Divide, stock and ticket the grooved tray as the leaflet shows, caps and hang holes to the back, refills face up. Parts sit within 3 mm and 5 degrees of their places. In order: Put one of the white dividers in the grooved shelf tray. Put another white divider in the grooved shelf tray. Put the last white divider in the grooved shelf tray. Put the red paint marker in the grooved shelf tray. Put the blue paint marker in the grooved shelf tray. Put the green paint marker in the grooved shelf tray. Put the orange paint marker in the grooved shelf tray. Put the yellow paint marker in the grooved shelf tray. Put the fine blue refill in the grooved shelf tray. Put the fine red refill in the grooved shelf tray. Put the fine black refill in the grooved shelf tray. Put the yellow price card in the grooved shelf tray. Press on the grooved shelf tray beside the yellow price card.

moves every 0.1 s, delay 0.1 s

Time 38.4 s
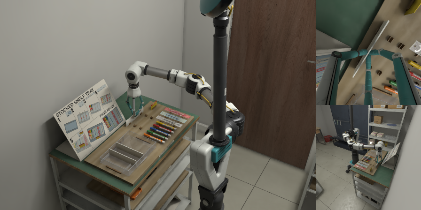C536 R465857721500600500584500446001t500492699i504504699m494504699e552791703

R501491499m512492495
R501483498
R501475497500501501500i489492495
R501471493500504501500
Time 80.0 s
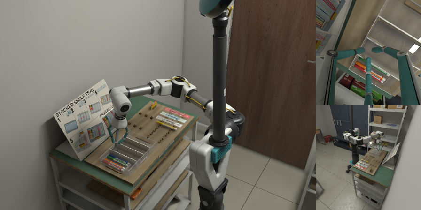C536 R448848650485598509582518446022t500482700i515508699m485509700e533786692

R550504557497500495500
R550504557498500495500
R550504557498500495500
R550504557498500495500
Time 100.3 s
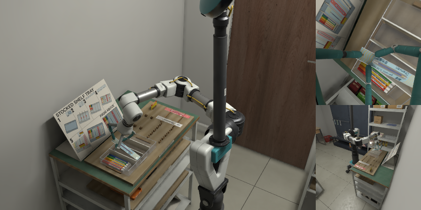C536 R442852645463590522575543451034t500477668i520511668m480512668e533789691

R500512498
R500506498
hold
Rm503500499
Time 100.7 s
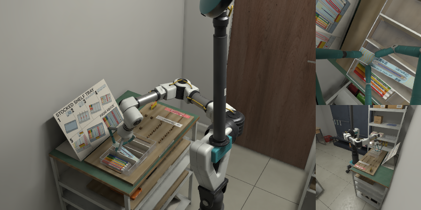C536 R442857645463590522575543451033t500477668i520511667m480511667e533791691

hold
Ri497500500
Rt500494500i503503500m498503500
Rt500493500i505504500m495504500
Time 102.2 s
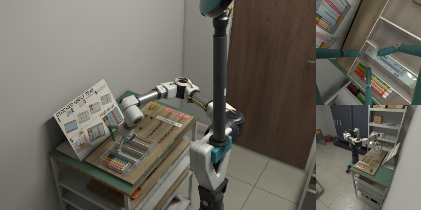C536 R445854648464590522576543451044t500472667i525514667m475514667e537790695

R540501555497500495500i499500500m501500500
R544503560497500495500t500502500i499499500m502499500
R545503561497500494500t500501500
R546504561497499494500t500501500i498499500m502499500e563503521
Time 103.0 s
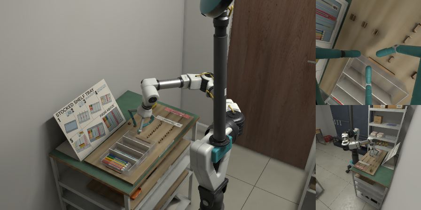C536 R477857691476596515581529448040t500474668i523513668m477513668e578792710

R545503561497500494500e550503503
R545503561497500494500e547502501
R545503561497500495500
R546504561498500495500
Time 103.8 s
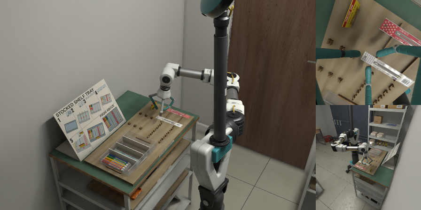C536 R507860732487599508584515447040t500474668i523513668m477513667e604793710

R526508532499500497500
R514508517
R506506507
R501503501
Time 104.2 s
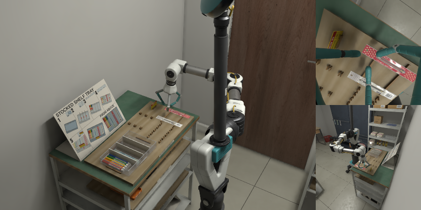C536 R515863743491599506584511447040t500474668i523513668m477513667e607794709

hold
hold
hold
R501504498500501499500
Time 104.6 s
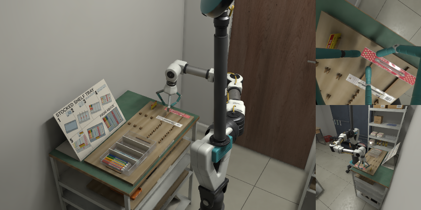C536 R515864743491599506584511447040t500474668i523513668m477513667e607794709

R501509497
R502512498
R501511498
R501507499
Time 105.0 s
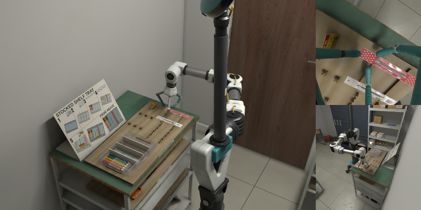C536 R516868743492599506584510446040t500474668i523513668m477513667e606796709

hold
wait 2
Rt500503499i497498499m502499500
Rt500506499i496497499m504498500
Rt500505500i496497500m504498500
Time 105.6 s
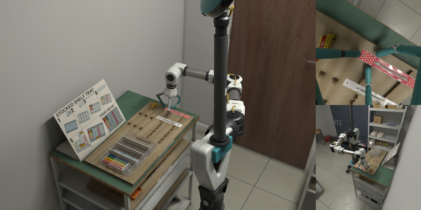C536 R516869743492599506584510446034t500477667i520512667m479512667e606796709

Rt500503500i497498500m504498500
Ri498499499m502499499
Ri499499500m501499500
R500497498t500502499i498499499m502499499
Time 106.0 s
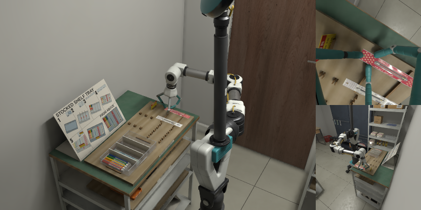C536 R516869743492599506584510446028t500480667i518510667m482510667e606796709

R499492497
R496487493t500500501i499500500m501500500e499494500
R487483482501500502500t500499501
R477482468502500503500i499500501
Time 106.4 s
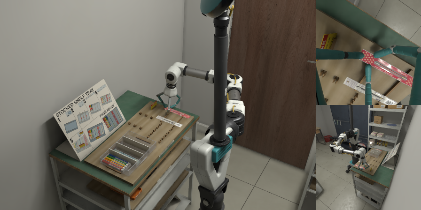C536 R515867742491599506584511446027t500481667i518510667m482510667e606794709

R467482454502500504500m502499501
R460482445503500505500
R457482440503500505500m502499500
R456483438503500505500
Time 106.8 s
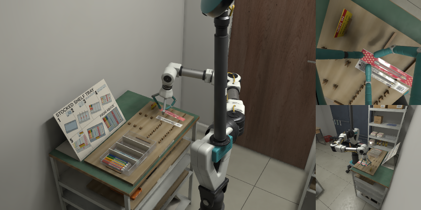C536 R503861727486599509583517447027t500481668i518510668m482510669e600793710

R455483438503500505500i498500499e466494502
R455483438503500505500
R455483438503500506500m502500499
R456483438503500506500i498500499
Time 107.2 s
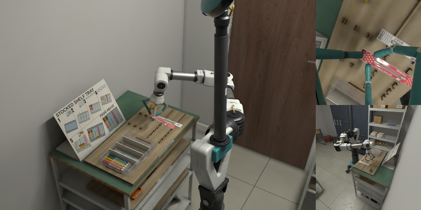C536 R485855704480597514581525447027t500481668i518510668m482510668e587791711

R456483439503499506500i498500498m502500498
R456483439504499505500e449491493
R456483438504500505500e446490490
R456483438503500505500e444489486
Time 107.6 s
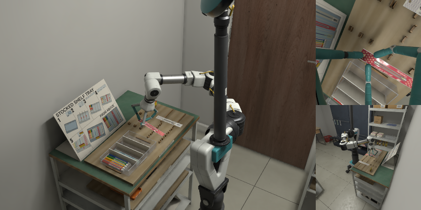C536 R472850686474595517580531449027t500481668i518510667m483510667e568788708

R456483439503500506500e446490483
R459485443503500506500i497500499m502500499
R466490452503500505500
R475496464i498500500
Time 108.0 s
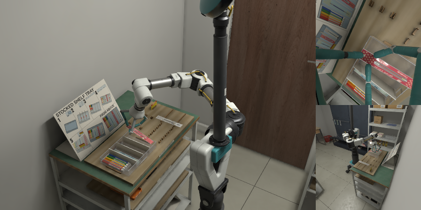C536 R455844664468592521578539450027t500481668i517510667m483510667e549784701

R486502479
R494504490
R499504497500500501500m503500500
hold
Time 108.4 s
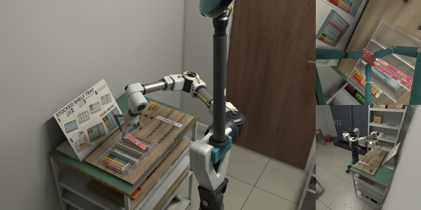C536 R451845659467592522577540450027t500481668i517510667m483510667e544785699

R500500499
Ri497499499
Rm502500499
R500500498501499500500
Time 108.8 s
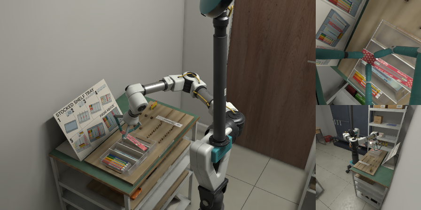C536 R451846659466591522577540451027t500481668i517510668m483510668e544785699

R499507499501498502500
R497515499502496504500
R498523500
R499526499
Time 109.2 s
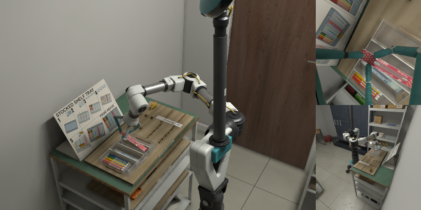C536 R450849659463590522577543453027t500481668i517510668m483510668e545788699

R500523499i498499499
R500516498m503499498
R500509499
hold
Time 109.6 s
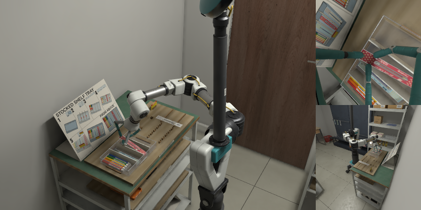C536 R450856659462590522577544454026t500481668i517509668m483510667e545791700

hold
Rm502500499
hold
Rt500497500i500501499m499501499
Rt500492500i506505499m494504499
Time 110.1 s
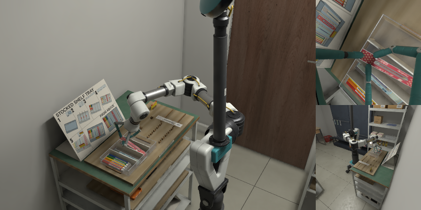C536 R450857659462590522577544454028t500478668i517510667m483510666e546791700

Rt500491500i509507499m491506500
Ri508505500
Ri503501501m497501501
hold
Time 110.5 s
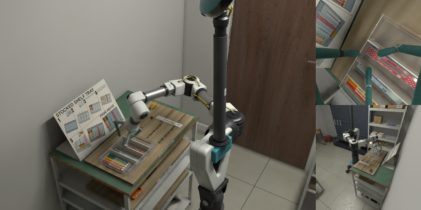C536 R450857659462590522577544454046t500471668i526515667m475515667e546791700

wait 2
R501493500t500502500i498499500m501499500
R504488503t500502499i498499499m502499499
R514488515499500498500t500501500i499499500m501499500
R525494528498500496500
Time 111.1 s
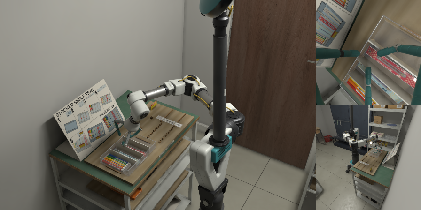C536 R450855660462590522577544454042t500473667i524514667m476514667e547790701

R535500543496501494500m500500501e546500519
R542504552495501493500
R545505556495501492500
R547506557495501492500
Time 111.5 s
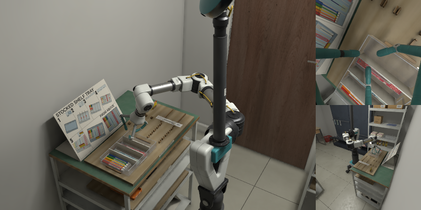C536 R463855675469593518580536452043t500472668i524514667m476514668e565791707

R546506557496501492500
R546506557496501491500
R546506557496501491500
R547506557495501491500e545501503
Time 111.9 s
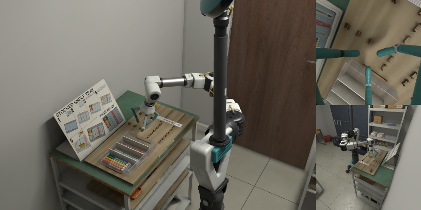C536 R479858695478597513582526449043t500472668i524514667m476514668e582792710

R547506556495501492500e540500501
R545505554496501492500
R537506545497500494500
R529508535498500495500
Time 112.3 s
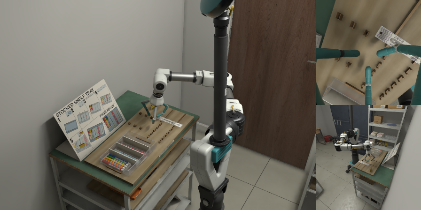C536 R496861714487599508584515447043t500472668i524514667m476514668e595792711

R517509521499500497500
R508508509
R502506502500500499500
hold
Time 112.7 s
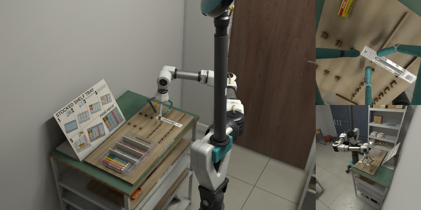C536 R502864722491599506584511447043t500472668i524514667m476514668e598794710

R500500498
hold
hold
R501503498
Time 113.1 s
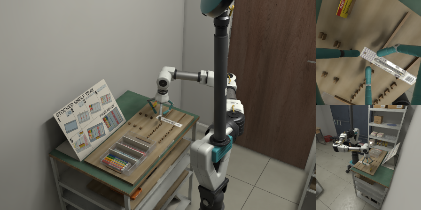C536 R502865722491599506584511447043t500472668i524514667m476514668e597794710

R501508498500501500500
R501511497
R501511498
hold
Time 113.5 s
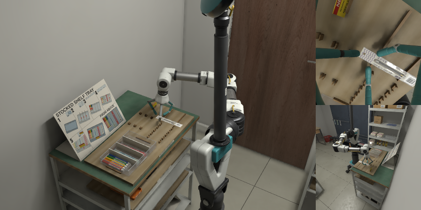C536 R502868721491599506584510446043t500472668i524514667m476514668e598795710

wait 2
R500499498
hold
Rt500503500i498499500m503499500
Rt500505500i496498500m505498500
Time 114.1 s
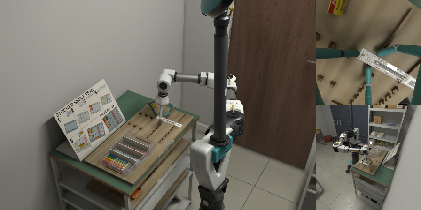C536 R503869721491599506584510446039t500474668i523513667m478513668e598795710

Rt500505500i496498500m504497500
Rt500504500i496498500m503498500
Rt500502499i498499499m502499499
Rt500501500i499499500m501500500
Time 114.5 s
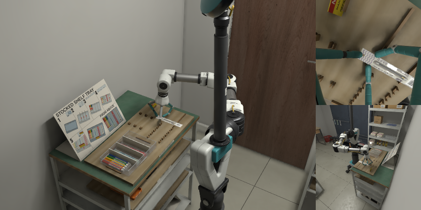C536 R503869721491599506584510446031t500479667i519511667m481511668e598795710

R500497498i499499500
R499491498m501500500
R497483496501500500500
R491475487502500502500i498500500m501499500
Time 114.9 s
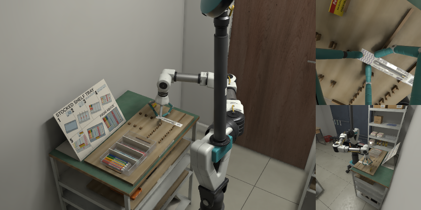C536 R502867721491599506584511446030t500479667i519510667m481511668e598795710

R483470476503500503500m502499500
R471471462504500505500
R461474451504500507500e474490501
R455477444505500508500i498499500
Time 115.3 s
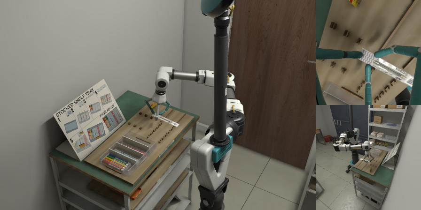C536 R491857708485598510583519447030t500479667i519511668m481510668e592792711

R454477442505500509500m502500499
R453477441505500509500i498499499
R453478441505500509500
R454478441506500509500m502500499
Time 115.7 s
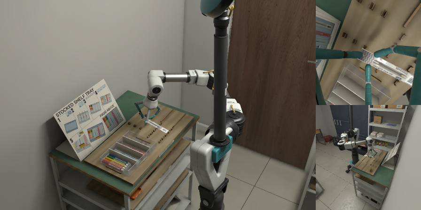C536 R476850691476596516581529448030t500479667i519510668m481510668e577788710

R456479443506500508500i498500499
R462483450505499507500e457489489
R469490461503499506500i497500499m503500499
R481498476502500504500m503500498
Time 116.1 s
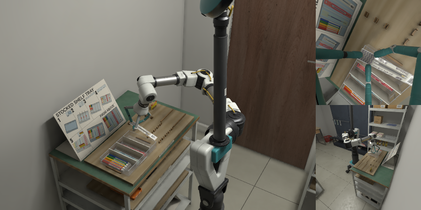C536 R462844674467592522578539451029t500479667i518510668m482510668e560784706

R491504488
R498504495
hold
Ri497500498
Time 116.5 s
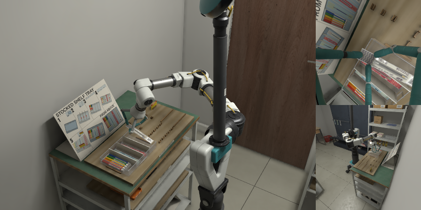C536 R459845671466591522577541451029t500479667i518510668m482511667e557785705

hold
hold
hold
R499507499501501501500i497501499
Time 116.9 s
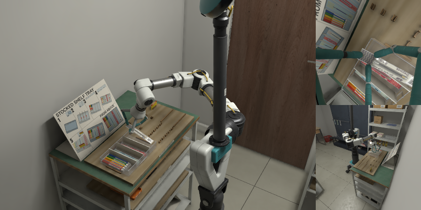C536 R460845671466591522577541451029t500479667i518510667m482511667e558785705

R499516500502503502500
R499524500m503499499
R499526499i497500499
R500523498
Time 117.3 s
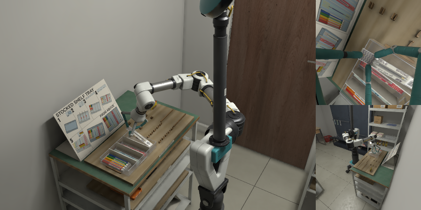C536 R459852672465590525575543450030t500479667i518511667m481510667e557788705

R500517498501500501500i497499499m504500500
hold
R500503499
R500500499500500500500
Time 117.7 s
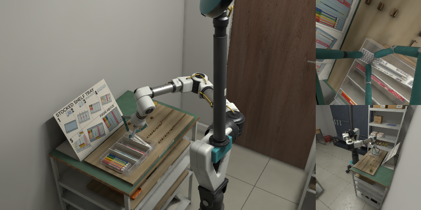C536 R459857672464590525575544450030t500479667i518511667m482511668e557791705

hold
Rm503499498
Rt500497500i499500499m501501498
Rt500492500i505504499m495504498
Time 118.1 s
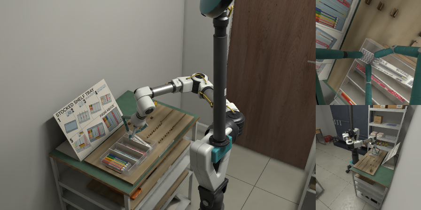C536 R459857672464590525575544450030t500478667i518511667m482511668e557791705

Rt500492500i507505499m493505499
Ri508505500m492504500
Rt500498500i504501501m496501501
hold
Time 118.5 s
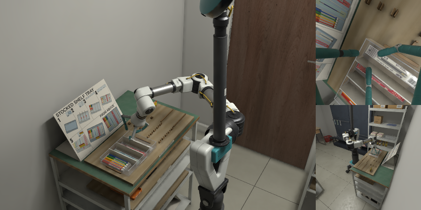C536 R459857672464590525575544450048t500470668i527515667m474515667e557791705

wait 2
R501493500t500506500i495497500m505497500
R503488505499500499500t500511500i490494500m510494500
R509487520498500497500t500511500i490494500m510494500
R515491537497500495500t500502499i498499499m502499499
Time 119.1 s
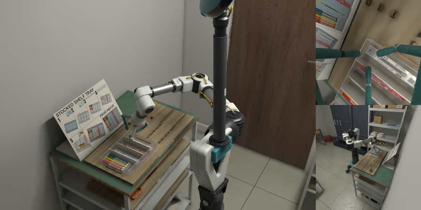C536 R459855673465590525575543450031t500479668i519511667m481511667e559790706

R522496553495500493500t500501500i499500500m501500500
R527498563494499491500t500502500i498499500m502499500e540500510
R529500568493499491500t500503500i497498500m503498500e538500508
R529500570494499491500i499499500m501499500
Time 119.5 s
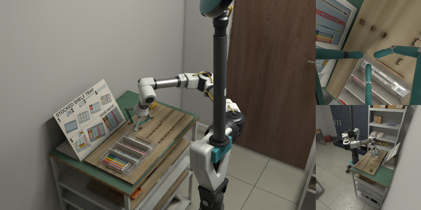C536 R468854691473594519579533448024t500482667i516509667m484509667e572789709

R529500570494499490500i499500500
R529500570494499490500
R529500570494499490500
R529501570494500491500
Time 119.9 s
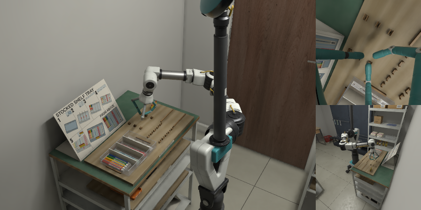C536 R479855719486598510583517447022t500483667i515509667m485509667e579790710

R529501569494500491500
R528501566494500491500
R524502556495499492500
R519504543497499494500
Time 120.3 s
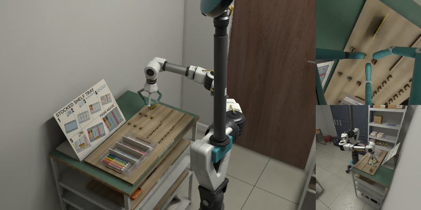C536 R489856740495600502584505446022t500483667i515509667m485509667e576790710

R511506525499499496500
R506507511
R502505502501500499500
hold
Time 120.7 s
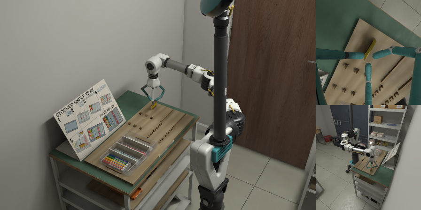C536 R493858749500600499585500447022t500483667i515509667m485509667e574791709

R500499499
hold
hold
R500505498
R500510498
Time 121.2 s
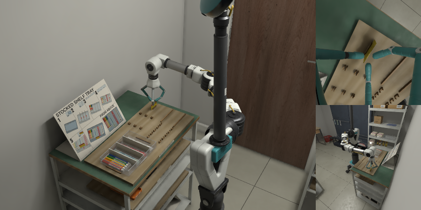C536 R493859749500600500585500447022t500483667i515509667m485509667e574791709

R501514498
R500512498
R500508498
hold
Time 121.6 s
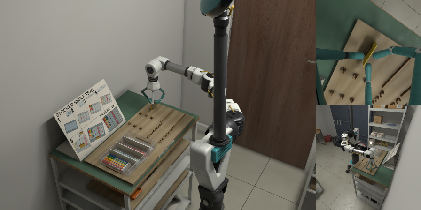C536 R493864749500600500584500446022t500483667i515509667m485509667e574793709

hold
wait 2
Rt500504500i496497500m504498500
hold
Rt500504500i496497500m504498500
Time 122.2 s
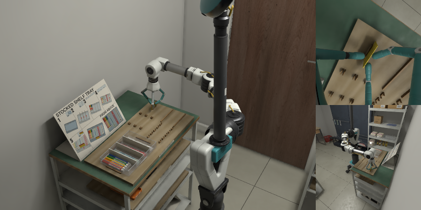C536 R493864749500600500585500447015t500486667i512507667m488507667e574793709

Rt500504500i496498500m504498500
Rt500504501i496498501m504498501
Rt500504500i496498500m504498500
Rt500505500i496498500m504497500
